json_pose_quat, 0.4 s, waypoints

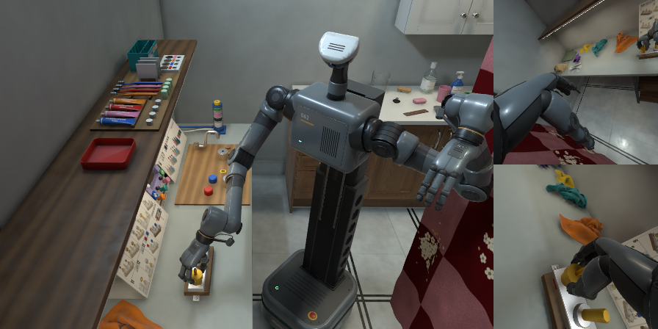R 670 -87 83, 0 1 -100, 100 -7 0, 36, tips 13 20 123, 26 72 125, 6 74 124, -13 40 60. L 267 441 545, 0 0 -100, -100 0 0, 96, tips 17 13 122, 29 -106 123, 6 -107 125, -18 -107 121. Base. Camera 1125 593 1158, -58 -56 -60, -69 72 0
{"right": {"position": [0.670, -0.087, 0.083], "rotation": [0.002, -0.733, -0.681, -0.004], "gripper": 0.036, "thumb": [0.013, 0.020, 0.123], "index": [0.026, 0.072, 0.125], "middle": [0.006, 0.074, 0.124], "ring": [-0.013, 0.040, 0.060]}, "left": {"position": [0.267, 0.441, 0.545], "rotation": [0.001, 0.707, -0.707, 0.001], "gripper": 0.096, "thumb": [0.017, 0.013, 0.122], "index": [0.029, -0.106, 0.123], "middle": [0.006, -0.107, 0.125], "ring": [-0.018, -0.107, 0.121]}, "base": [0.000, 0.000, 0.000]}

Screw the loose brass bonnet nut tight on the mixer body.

{"right": {"position": [0.670, -0.090, 0.083], "rotation": [0.002, -0.797, -0.605, -0.005], "gripper": 0.022, "thumb": [0.023, 0.055, 0.111], "index": [0.025, 0.055, 0.120], "middle": [0.006, 0.055, 0.117], "ring": [-0.013, 0.041, 0.058]}, "left": {"position": [0.266, 0.441, 0.545]}}
